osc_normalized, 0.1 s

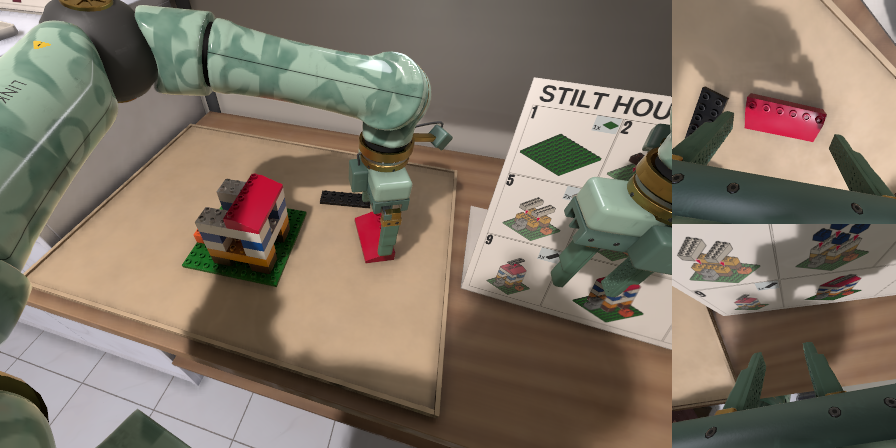R 497 -126 131, 0 0 -100, 23 -97 0, 43. L 539 138 59, 0 0 -100, -81 -58 0, 107. Base. Head 27 48. Camera 195 36 441, 60 30 -74, 45 -89 0

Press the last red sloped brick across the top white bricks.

[0.000, 0.000, 0.000, 0.000, 0.000, 0.000, 0.21, 0.000, 0.000, 0.000, 0.000, 0.000, 0.000, -0.95, 0.000, 0.000, 0.000, 0.000, 0.000]
